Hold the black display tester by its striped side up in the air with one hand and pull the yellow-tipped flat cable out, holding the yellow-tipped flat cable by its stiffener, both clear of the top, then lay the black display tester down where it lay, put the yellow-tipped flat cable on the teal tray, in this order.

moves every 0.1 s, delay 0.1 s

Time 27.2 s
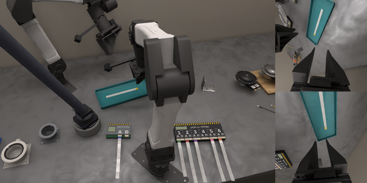C546 R503643402510598520465485593030 L469636439547582468452554569038

hold
hold
hold
hold
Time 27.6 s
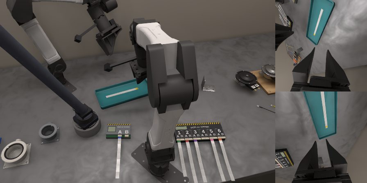C546 R503642401510597520465485592030 L469636439547582468452554569038

hold
hold
hold
hold
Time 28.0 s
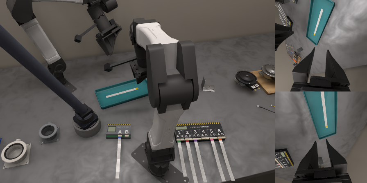C546 R503642401510597520465485592030 L469636439547582468452554569038

hold
hold
hold
hold
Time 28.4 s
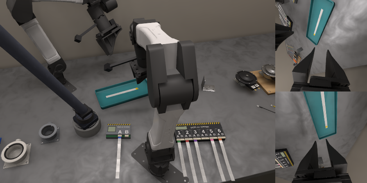C546 R503642401510597520465485592030 L469636439547582468452554569038

done
